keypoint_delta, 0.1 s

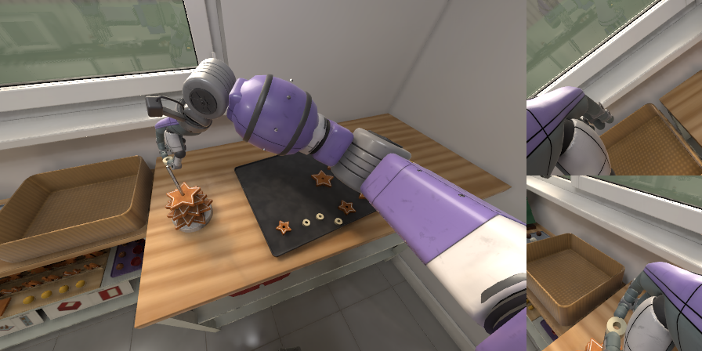R -221 281 301, -30 91 -28, -69 0 73, 8, tips 18 30 106, 18 63 108, 6 44 66, -10 42 58. L -491 162 239, 0 100 0, 29 0 -96, 96, tips 15 12 123, 21 -106 124, 4 -106 125, -13 -107 122. Base. Camera 508, 0 73 68, 100 0 0

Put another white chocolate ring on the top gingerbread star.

R493506499497500503503500497t500501499i500497498m500500500 L500500500 B500500500
